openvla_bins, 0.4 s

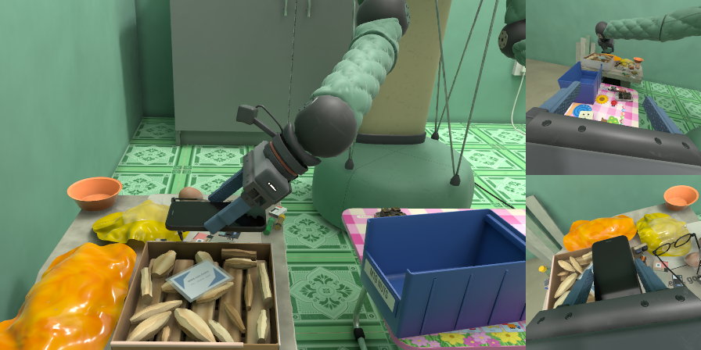R -72 54 702, -77 59 25, -4 -43 90, 73. L 574 -90 876, -96 24 -17, -24 -31 92, 110. Camera 503, 4 -90 -43

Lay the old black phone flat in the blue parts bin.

176 122 124 129 119 123 141 128 128 128 128 128 128 255
